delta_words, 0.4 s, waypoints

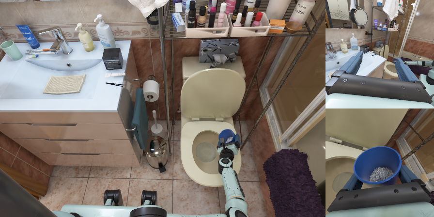R 315 1064 523, 33 42 85, 81 -58 -3, 88. L -603 485 379, 83 7 55, 54 8 -83, 94. Camera 1583, -5 82 57, 100 6 0

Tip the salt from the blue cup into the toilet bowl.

R up 1 near 1 tipaway 0 close 10 L right 0
